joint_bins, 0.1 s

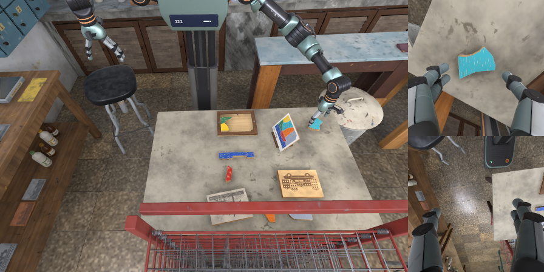R joints 2 124 127 -60 72 122, 368 -363 426, 0 0 -100, 0 100 0, 126, tips 0 -75 146, 12 74 147, -12 74 147. L joints 5 55 57 57 -77 103, 376 662 58, 0 0 -100, 64 -76 0, 97, tips 0 58 146, 12 -56 147, -12 -56 147. Torso joints 933. Base. Camera 1126 145 968, -55 -8 -83, -7 100 -5

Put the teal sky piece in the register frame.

128 128 128 128 128 128 255 128 128 128 128 128 128 128 128 128 131 125 124 125 130 126 179 128 126 128 128 126 128 128 127 128 128 128 128 128
